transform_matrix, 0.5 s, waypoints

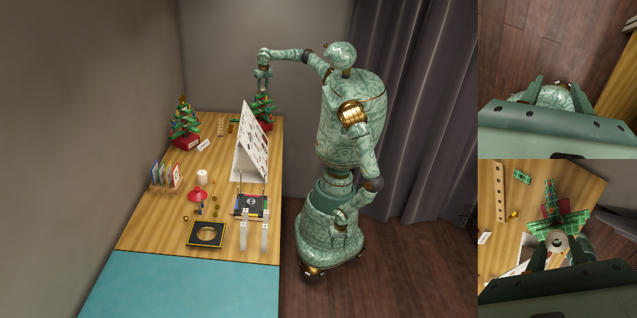R 447 -450 1082, 1 0 -100, -86 -51 -1, 41. L 24 339 496, -5 19 -98, 100 2 -5, 54. Base. Camera 525 1648 1954, 3 -83 -56, -100 -4 0
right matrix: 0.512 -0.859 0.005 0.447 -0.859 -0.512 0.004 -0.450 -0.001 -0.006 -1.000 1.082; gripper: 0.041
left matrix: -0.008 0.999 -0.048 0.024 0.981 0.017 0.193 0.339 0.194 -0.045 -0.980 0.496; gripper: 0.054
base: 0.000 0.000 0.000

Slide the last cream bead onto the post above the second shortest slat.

right matrix: 0.511 -0.859 0.006 0.447 -0.859 -0.511 0.004 -0.450 0.000 -0.007 -1.000 1.051; gripper: 0.031
left matrix: -0.009 0.999 -0.045 0.024 0.981 0.017 0.193 0.339 0.193 -0.042 -0.980 0.496
